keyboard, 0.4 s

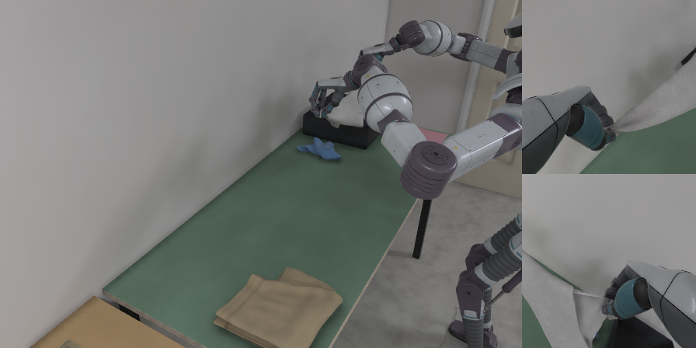R 417 678 1874, -29 96 -3, -89 -26 38, 0, tips 23 52 154, 30 70 156, 7 63 155. L 201 679 1526, -30 95 4, 71 26 -65, 0, tips 22 -50 153, 30 -65 155, 5 -60 153. Base. Camera 1905, -1 52 85, 100 2 0

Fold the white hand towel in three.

R> r11 s1 i1 L> d1 f12 i2 e1 l3
